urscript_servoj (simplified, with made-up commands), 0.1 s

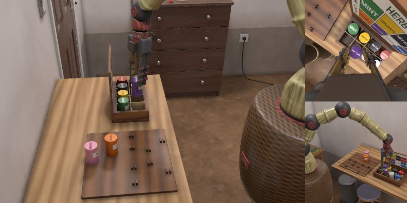R joints 47 31 32 73 12 44 -93, 509 -451 146, 10 9 -99, 62 -79 -1, 44. Torso joints 355. Base. Camera 623 752 809, -12 -83 -54, -99 15 0
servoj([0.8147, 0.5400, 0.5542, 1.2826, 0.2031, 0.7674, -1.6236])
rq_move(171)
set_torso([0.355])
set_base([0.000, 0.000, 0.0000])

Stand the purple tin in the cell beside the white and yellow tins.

servoj([0.8122, 0.5408, 0.5596, 1.2851, 0.2007, 0.7517, -1.6210])
rq_move(174)
set_base([0.000, 0.000, -0.0002])
